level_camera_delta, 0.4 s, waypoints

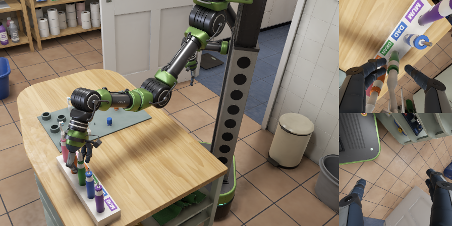R 142 1047 1795, -36 93 4, -92 -37 11, 126, tips 0 -75 146, 12 74 147, -12 74 147. L -257 845 827, -1 100 0, -35 -1 -94, 39, tips 0 28 146, 12 -28 147, -12 -28 146. Base. Camera 1806, 4 59 81, 100 -6 0

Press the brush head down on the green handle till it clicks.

R500500500500500500500i500500500m500500500 L500517501501500499501t500500500i500500500m500500500 B500500500
